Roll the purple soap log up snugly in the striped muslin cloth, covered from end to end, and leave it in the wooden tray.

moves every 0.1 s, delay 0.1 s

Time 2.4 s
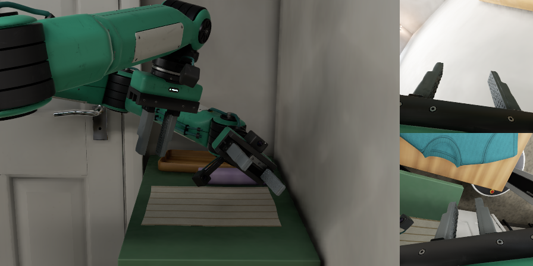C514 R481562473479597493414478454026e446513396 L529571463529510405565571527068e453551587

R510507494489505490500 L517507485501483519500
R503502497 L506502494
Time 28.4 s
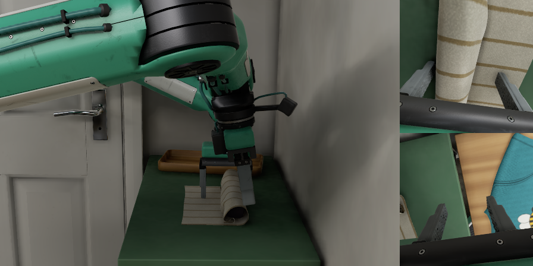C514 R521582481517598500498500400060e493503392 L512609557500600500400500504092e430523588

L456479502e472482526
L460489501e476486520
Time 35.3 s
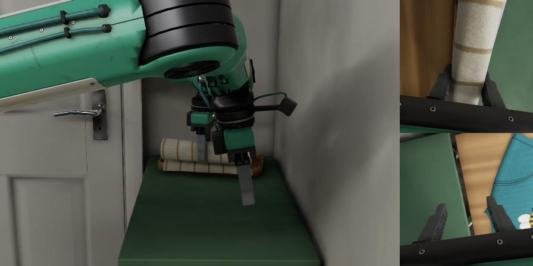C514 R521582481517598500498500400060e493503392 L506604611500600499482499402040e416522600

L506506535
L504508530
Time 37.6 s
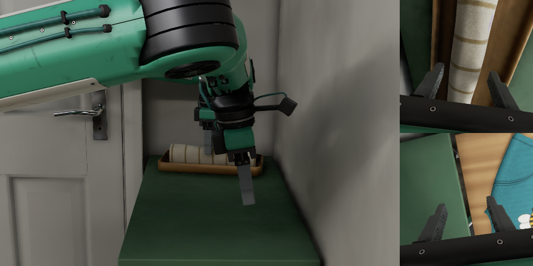C514 R521582481517598500498500400060e493503392 L509601630500600500483500401066e424526594

L491467477e484475513
L488471471e481476513
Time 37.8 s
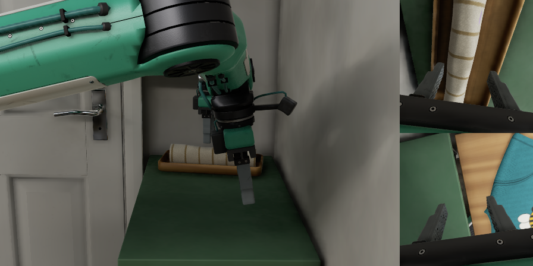C514 R521582481517598500498500400060e493503392 L508593627500600500483500401066e419520597

L488471468
L491479475
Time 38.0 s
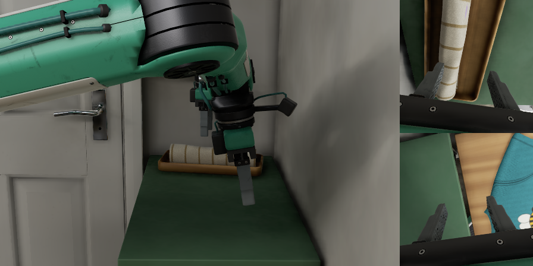C514 R521582481517598500498500400060e493503392 L506587620500600501483501401066e414514600

L495491488
hold
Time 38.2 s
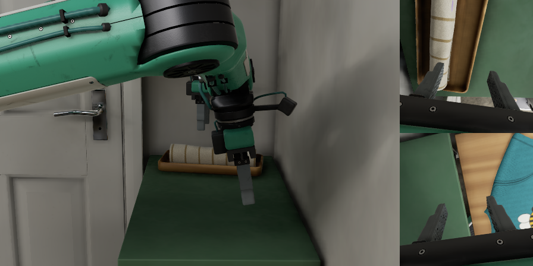C514 R521582481517598500498500400060e493503392 L504584616500600501483501402066e412512601

hold
hold
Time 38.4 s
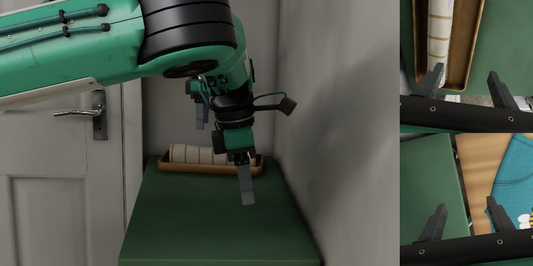C514 R521582481517598500498500400060e493503392 L504584616500600500483500401066e412513601

hold
hold
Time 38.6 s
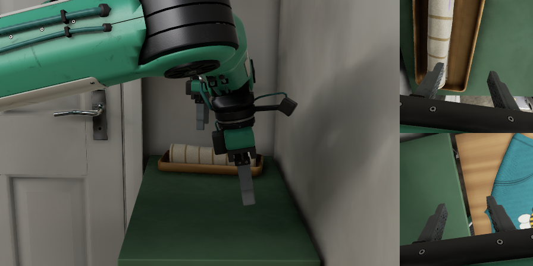C514 R521582481517598500498500400060e493503392 L504584616500600500483500401066e412512601

hold
hold
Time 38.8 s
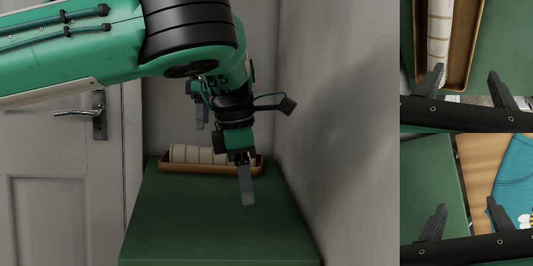C514 R521582481517598500498500400060e493503392 L504584616500600500483500401066e412512601

hold
hold
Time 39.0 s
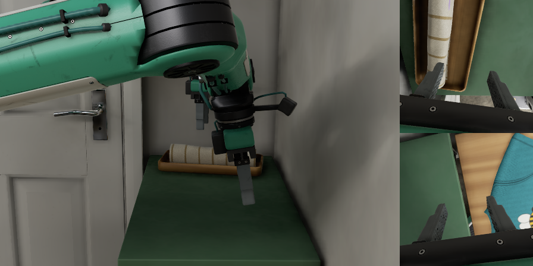C514 R521582481517598500498500400060e493503392 L504584616500600500483500401066e412513601

hold
hold
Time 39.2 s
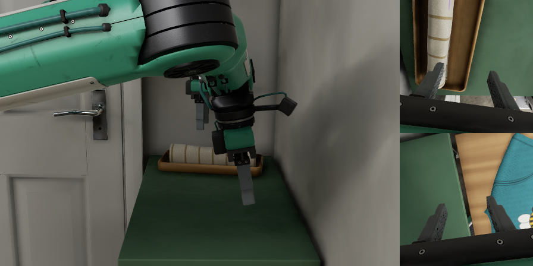C514 R521582481517598500498500400060e493503392 L504584616500600500483500401066e412513601

hold
hold
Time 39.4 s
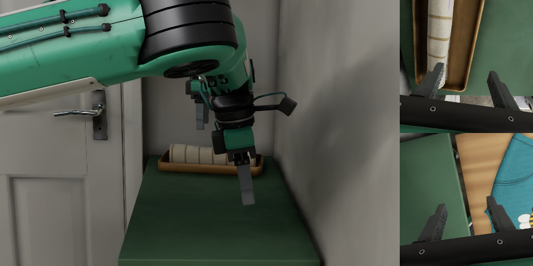C514 R521582481517598500498500400060e493503392 L504584616500600500483500401066e412513601

done
